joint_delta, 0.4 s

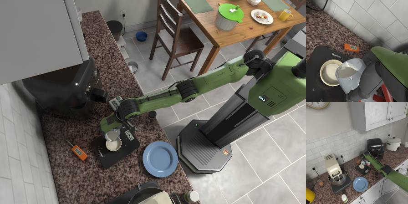R joints 67 22 33 -70 7, 714 -434 119, -12 -4 -99, 89 -45 -9, 72, tips 15 4 125, 21 95 127, 4 87 126, -13 90 122. Torso joints 767. Camera 870 -135 1004, -42 -27 -87, -71 70 12

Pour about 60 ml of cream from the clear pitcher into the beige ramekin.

R456504593445603485t502541493i500487501m500486498r500500500
